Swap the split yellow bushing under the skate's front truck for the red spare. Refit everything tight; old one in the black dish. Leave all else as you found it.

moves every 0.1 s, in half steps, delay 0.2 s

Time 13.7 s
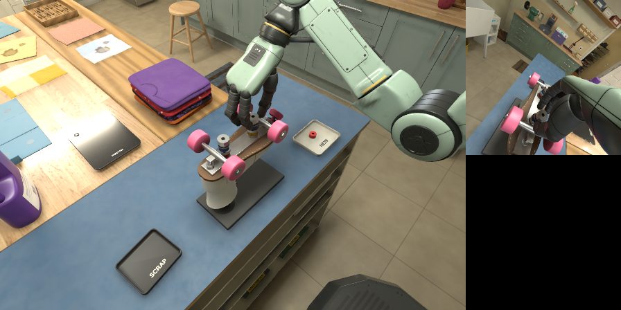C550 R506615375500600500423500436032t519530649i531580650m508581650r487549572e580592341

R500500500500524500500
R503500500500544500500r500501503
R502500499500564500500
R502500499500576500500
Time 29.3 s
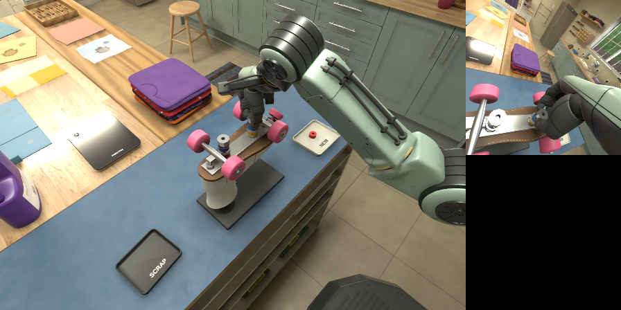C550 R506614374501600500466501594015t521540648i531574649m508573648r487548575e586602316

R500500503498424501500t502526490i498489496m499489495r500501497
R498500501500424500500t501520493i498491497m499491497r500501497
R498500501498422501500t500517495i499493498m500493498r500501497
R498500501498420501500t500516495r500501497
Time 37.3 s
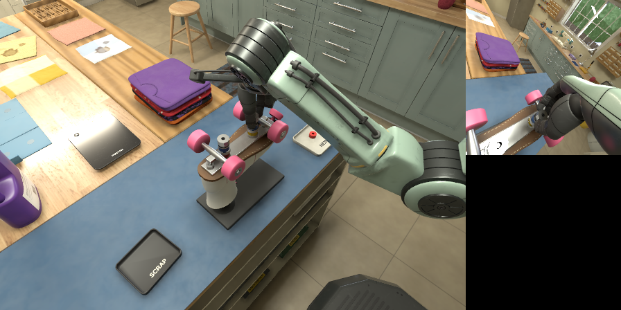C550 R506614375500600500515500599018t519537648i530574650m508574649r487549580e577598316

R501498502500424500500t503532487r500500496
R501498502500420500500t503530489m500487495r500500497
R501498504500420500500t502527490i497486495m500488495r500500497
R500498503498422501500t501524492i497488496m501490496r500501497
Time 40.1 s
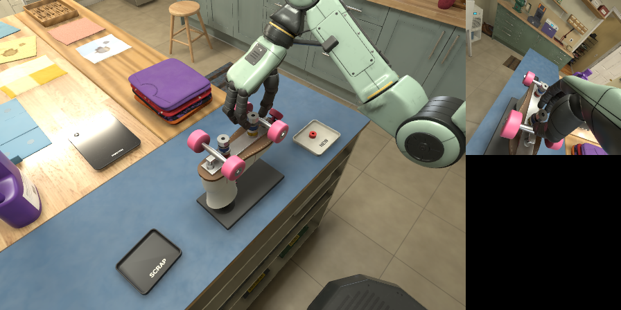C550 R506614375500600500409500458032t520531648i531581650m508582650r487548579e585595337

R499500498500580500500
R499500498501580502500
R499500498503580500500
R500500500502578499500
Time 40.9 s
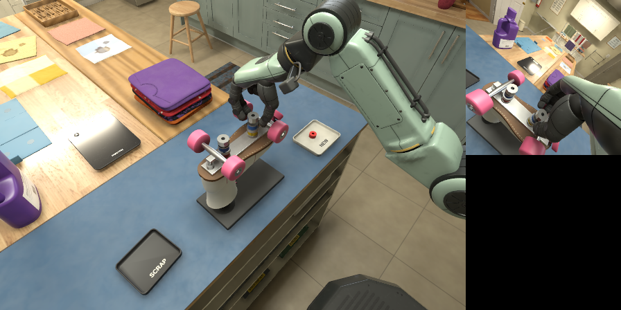C550 R507614375500600499425500566032t520531648i531581650m508582650r487548580e592603319

R499500498502578499500
R499500498502580499500
R499500498500580500500m500499500
R499500498499566498500t500504500i500496500m500495500
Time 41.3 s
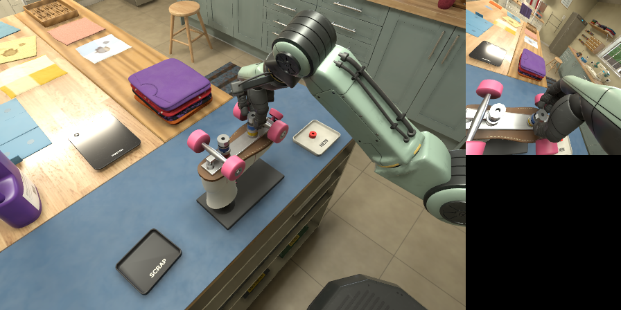C550 R506614375499600500483500599032t520531648i531581650m508582650r487548580e584601316

R500500500500548497500
R500500500500528497500t500504500i500496500m501495500
Rt500503500i499496500m501495500
R500498500499486498500t500503500
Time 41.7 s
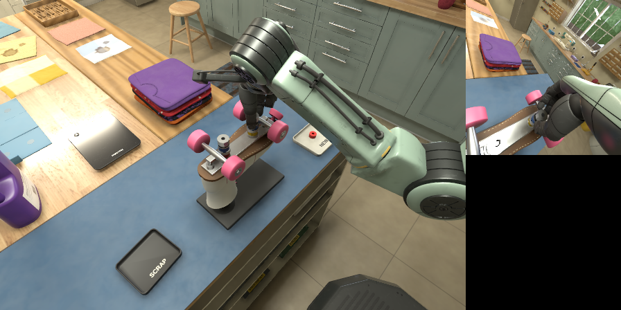C550 R506614375499600500520500598025t520534648i531578650m508578650r487548580e576598317

R500498500500468500500t500501500i499500500m500499500
R500500500500448500500t501515496i499494498m499493497r500500498
R500500500500430500500t503530489i498487495m499487493r500500496
R501500502500420500500t503534486i498484494m499484492
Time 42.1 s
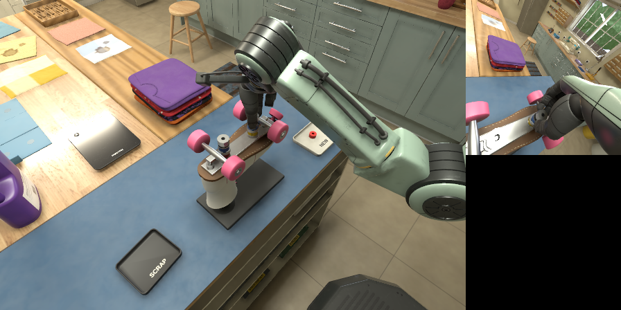C550 R506614375500600500498500600019t520536648i530575649m508574650r487548579e580599316

R501500502501418502500m499484493r500500496
R501498502500422503500t502531487i498485495r500500497
R500498503498424501500t502528489i498486496m499486494r500500497
R500500503498424501500t501526490i498487496m500487494r500501497
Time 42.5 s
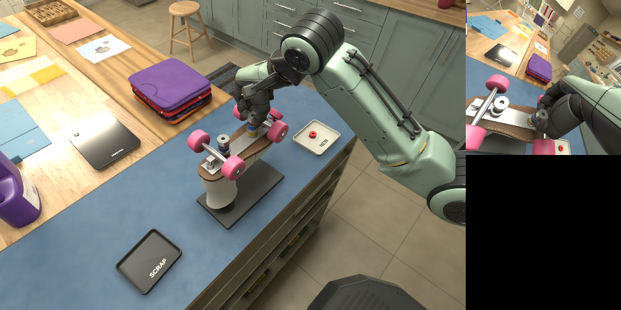C550 R506614374501600500447500585015t521539648i530574649m508573649r487548575e589602316

R498500501498424501500t501523492i498489497m500489496r500501497
R498500501500422500500t500517495i499492498m500492497r500501497
R498500501500420500500t500514496i499493498m500494498r500501497
R498500501498420501500t499511497i499495498m500495498
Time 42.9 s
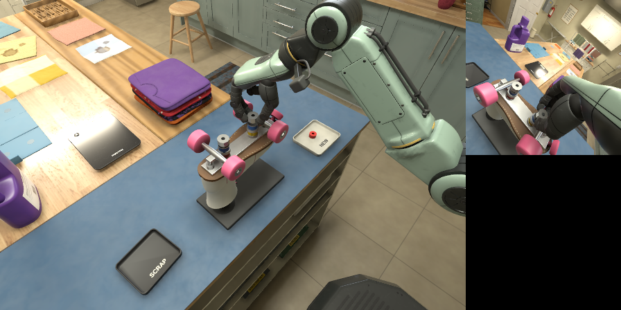C550 R507614375500600501406500534016t520538648i530574650m508573649r487549570e592602322

R500500500497420500500t499509497i499496498m500496498r500501498
R500500500499420498500i499497499r500502499
R500500500499420498500t500511497i499496499
R500500500497430500500t500505499i500498500m500498500r499500500
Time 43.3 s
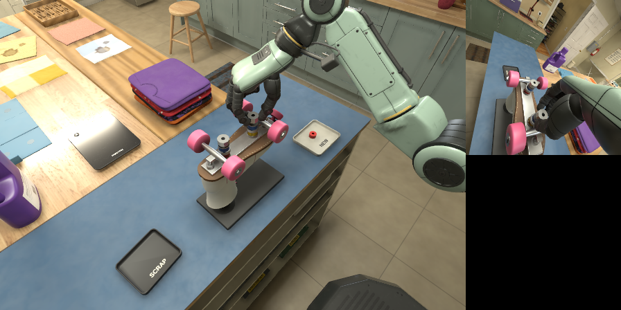C550 R506614375500600501402500480017t520537648i530574649m507573649r487550568e589599330

R500500500497448500500t500500501i500499500m500500501r500499501
R500500500500470500500t500499500i500501500m500501500
R500500500500488500500
R502500499499508498500t500500499i500501500m500502500
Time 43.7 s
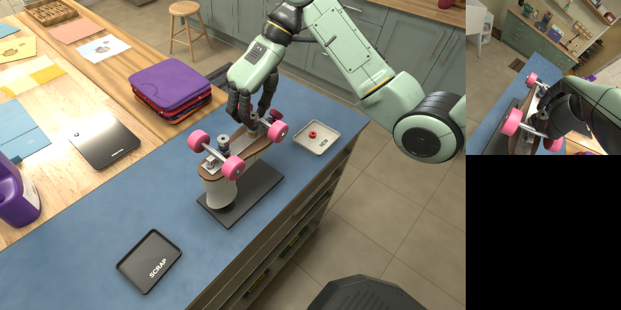C550 R506614375500600500421500438019t520536649i531574650m507574650r486551568e581592340

R500500500500528500500t500499500i500502500m500502500
R500500500500548500500t500495500i500505500m500506500r500499501
R502500499500568500500t500494500i500507500m500506500r500498505
R500500497500578500500t500496500m501505500r500498507
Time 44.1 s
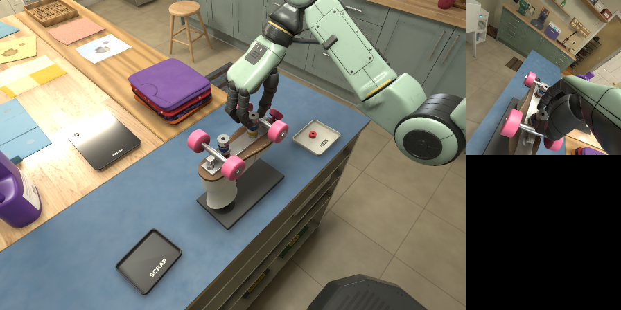C550 R506614375500600500415500448022t520535648i531576650m507576650r487551569e582593340

R500500497502580499500t500499500i500502500r500499507
R499500498502580499500r500500506
R500500500501580502500r500500504
R500500500501580502500
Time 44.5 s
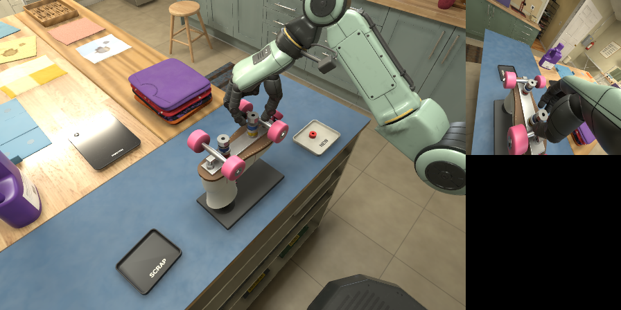C550 R507614375501600499400501504033t520530648i531582650m508582650r487548576e589600329

R500500500502578499500r500500501
R500500500502576499500
R499500498502576499500
R499500498502578499500
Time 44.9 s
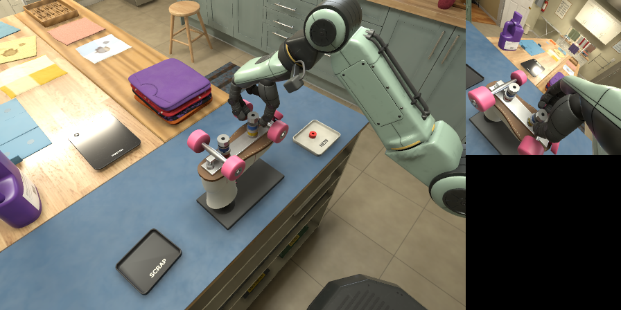C550 R507614375500600499421501561032t520530648i530582650m508582650r487548579e592603320

R497500500502580499500
R497500500502580499500
R499500498502580499500
R500500500502572499500t500502500i500498500m500497500
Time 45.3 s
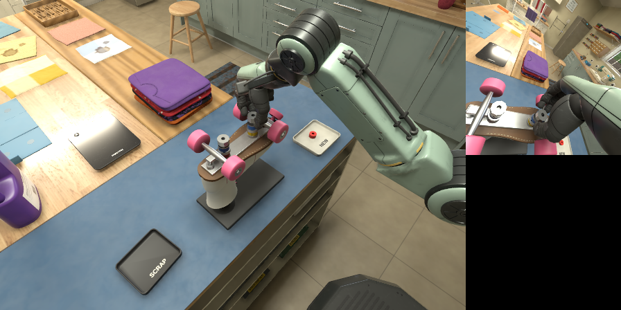C550 R506614375499600500477500597032t520530648i530582650m508582650r487548579e585601316

R500498500500556497500t500504500i500497500m500495500
R499498498499536498500i500497500
R500500500499516498500t500503500i500496500m500495500
Rt500503500
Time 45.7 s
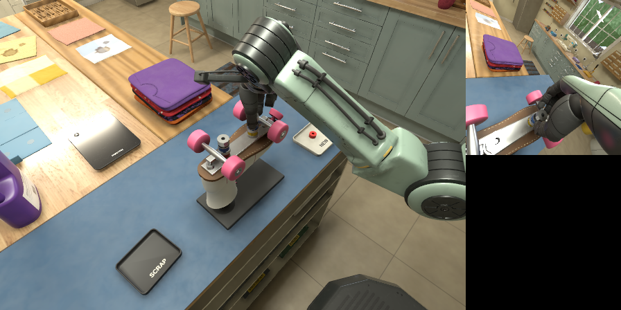C550 R506614375499600500520500598026t520534648i530579650m508578650r487548579e576597317

Rt500503500i500496500
Rt500502500i500501500
Rt501516495i499494498m499492497r500500498
R500500500500492500500t503531488i498487495m499486493r500500496
R500500500500476500500t504536485i498483494m499483492
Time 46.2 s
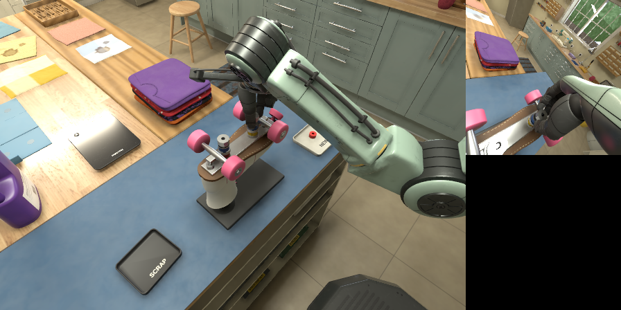C550 R506614375500600500521500598021t520535649i530576650m508574650r487548579e575597317

R501498502501456502500r500500496
R500498503501436502500t503535485i498483494m499483492r500500497
R500498503500424500500t503533486i497484495m499484493r500500497
R500498503500420500500t502530488i498487496m500486494r500501497
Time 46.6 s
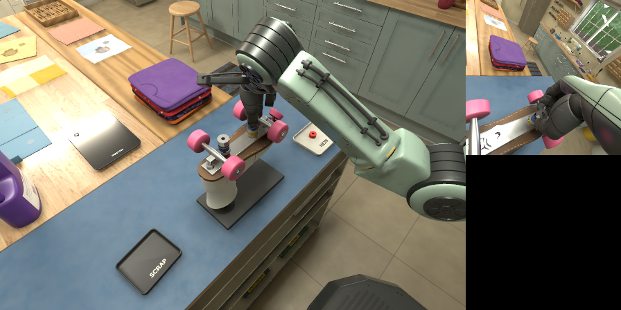C550 R506614374500600500503500600015t521539647i531574649m508572649r487548575e579599316

R500498503500420503500t501526490i498489496m500489495r500501497
R498498501500422503500t501522493i498491497m500491496r500501497
R498500501500424500500t500516495i498494498m500493497r500501497
R498500501500424500500t500513496i499495499m500494498
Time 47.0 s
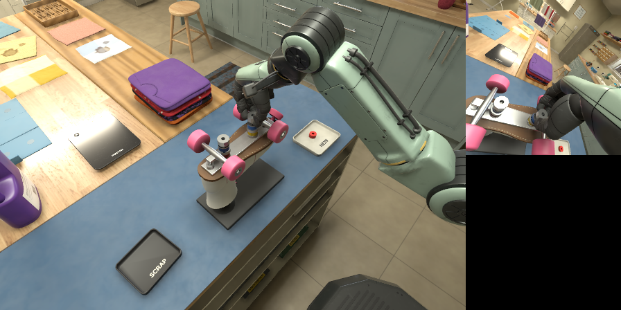C550 R507614375500600500440500580015t521539648i531573649m508572649r487549571e591603317

R500500500498422501500t499511497i499496499m500495498r500501498
R500500500498420501500t500513496i499495499r500502499
R500500500498420501500t500515495i499494498m500493497
R500500500498420501500t500517495i499493498
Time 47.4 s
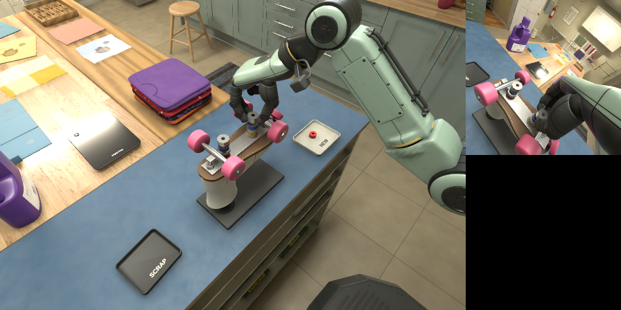C550 R507614375501600501408500540016t520538648i531574649m507572649r487550568e592603322

R500500500500420500500t500518494i499492497m500492496
R499500498499420498500t500520494i499491497m500491496
R499500498499426498500t500513496i499494498m500494497
R500500500500440500500t500503499i500499500m500499500
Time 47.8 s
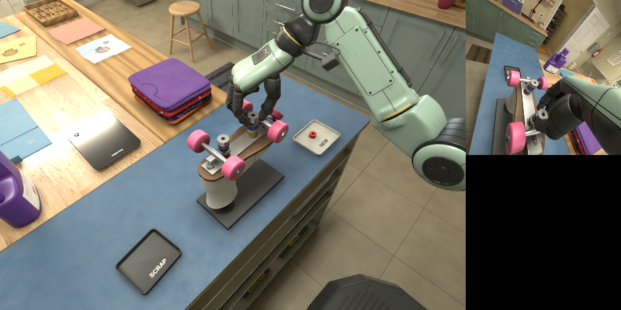C550 R506614375500600501404500471016t520538648i531574649m507572649r487552567e586596335

R500500500500460500500t501500500i500501500m500501500
R500498497499482498500t500499500i500501500
R500498497499500498500i500501500m500501500
R500500500500520500500t500500499i500502500m500501500
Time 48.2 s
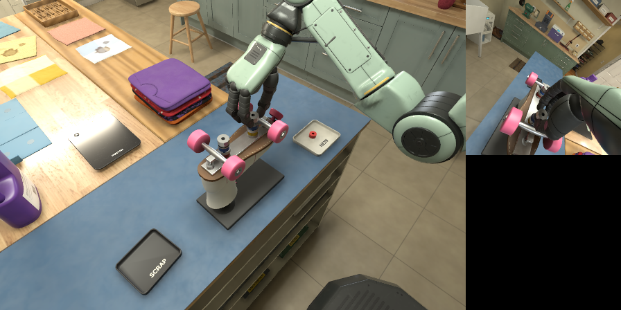C550 R506614375500600500423500436019t520536648i531575649m507573649r487552567e580591341

R500500500500542500500t500497499i500504500m500504500
R502500499500562500500t500495500i500505500m500508500r500498504
R502500499500574500500t500494501i500505501r500497508
R502500499501580502500t500498501i500503501m501504501r500497508
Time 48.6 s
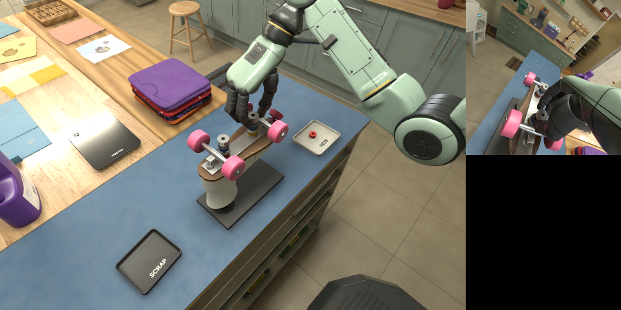C550 R506614375501600500411500455024t520534647i531578649m507576649r487552567e585595336

R500500500503580500500r500499507
R499500498502580499500m501500500r500499505
R499500498500580500500
R500500500501578502500
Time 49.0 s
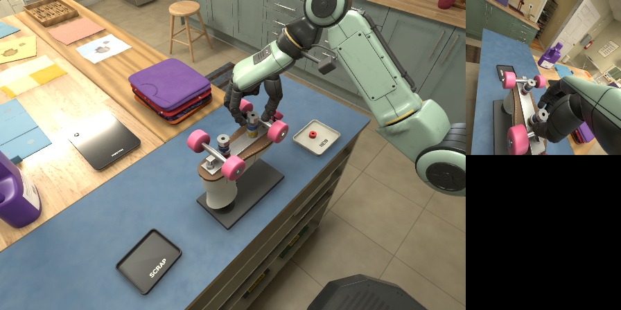C550 R507614375501600500401501514032t520531648i531582650m508582650r487549577e591601325

R500498500503578500500t499500500
R500500500502576499500
R499500498502576499500
R497500500502578499500
